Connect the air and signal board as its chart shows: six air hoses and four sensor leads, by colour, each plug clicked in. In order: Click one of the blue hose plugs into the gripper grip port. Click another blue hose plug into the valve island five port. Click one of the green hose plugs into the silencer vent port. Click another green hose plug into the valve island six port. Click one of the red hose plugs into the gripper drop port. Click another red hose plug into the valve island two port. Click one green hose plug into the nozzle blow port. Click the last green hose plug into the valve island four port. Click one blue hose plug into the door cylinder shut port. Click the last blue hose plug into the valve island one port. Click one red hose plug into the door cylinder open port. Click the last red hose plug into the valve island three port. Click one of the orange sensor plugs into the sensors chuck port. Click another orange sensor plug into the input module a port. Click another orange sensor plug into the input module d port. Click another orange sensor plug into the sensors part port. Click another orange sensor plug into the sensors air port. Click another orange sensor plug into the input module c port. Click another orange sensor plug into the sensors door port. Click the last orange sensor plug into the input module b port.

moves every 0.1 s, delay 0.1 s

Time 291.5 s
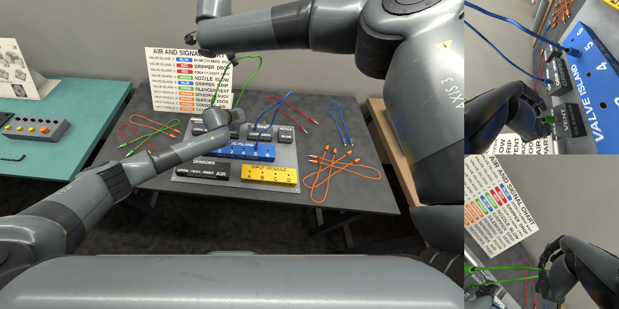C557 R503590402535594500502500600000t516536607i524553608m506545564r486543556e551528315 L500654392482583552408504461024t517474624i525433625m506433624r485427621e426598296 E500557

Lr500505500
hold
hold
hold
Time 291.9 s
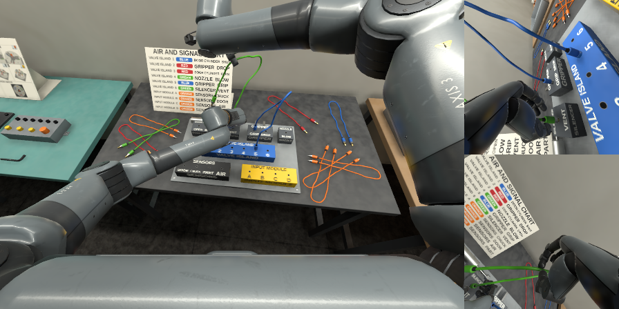C557 R503590402535594500502500600000t516536607i524553608m506545564r486543556e551528315 L500654392482583552408504461024t517474624i525433625m506433624r486432621e426598296 E500557

hold
hold
hold
hold
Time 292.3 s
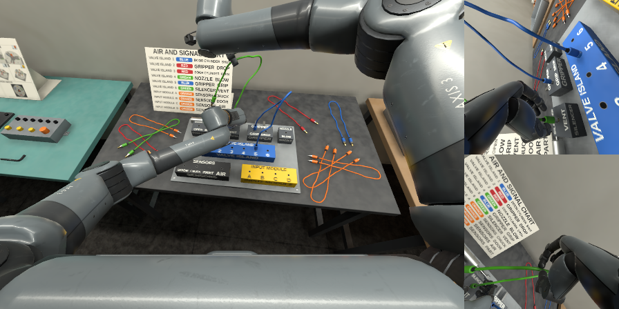C557 R503590402535594500502500600000t516536607i524553608m506545564r486543556e551528315 L500654392482583552408504461024t517474624i525433625m506433624r486432621e426598296 E500557

hold
hold
L500504501
L499507503
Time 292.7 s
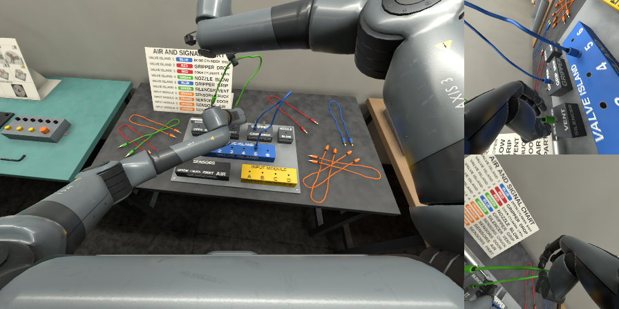C557 R503590402535594500502500600000t516536607i524553608m506545564r486543556e551528315 L500654392482583552408504461024t517474624i525433625m506433624r486432621e426598296 E500557

L499508504501500499500
L500508505
L499507504
L499505502
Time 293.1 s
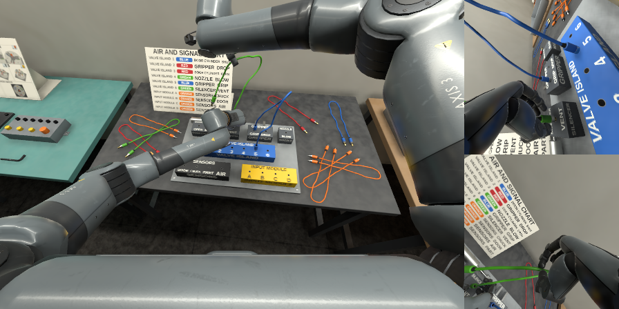C557 R503590402535594500502500600000t516536607i524553608m506545564r486543556e551528315 L499657394482583553408505461024t517474624i525433625m506433624r486432621e428599296 E500557

L500503501
hold
hold
hold
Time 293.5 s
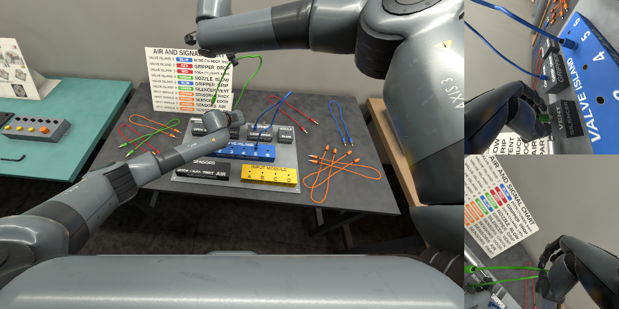C557 R503590402535594500502500600000t516536607i524553608m506545564r486543556e551528315 L499659395482583553408505461024t517474624i525433625m506433624r486432621e429599296 E500557

Lt500495500i499505500m500505500r501506500
hold
Lt500495500i499506500m500505500r501506500
Lt500495500i499506500m500505500r501506499
Lt500495500i499506500m500505500r501506500
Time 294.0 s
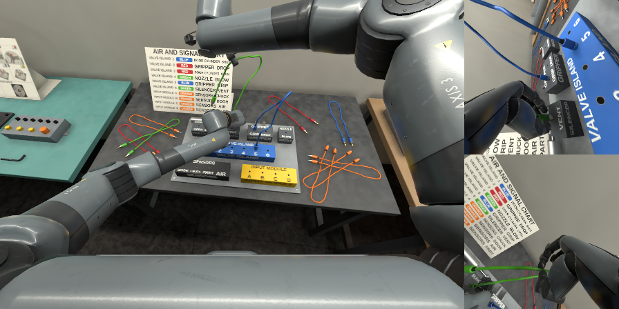C557 R503590402535594500502500600000t516536607i524553608m506545564r486543556e551528315 L499659395482583553408505461015t517469624i525438625m506437624r486438621e429599296 E500557

Lt500495500i499506500m500505500r501506500
Lt500498499i500502499m500501500r500505500
Lt502484494i499509496m500503498
Lt504471487i499516493m500507496
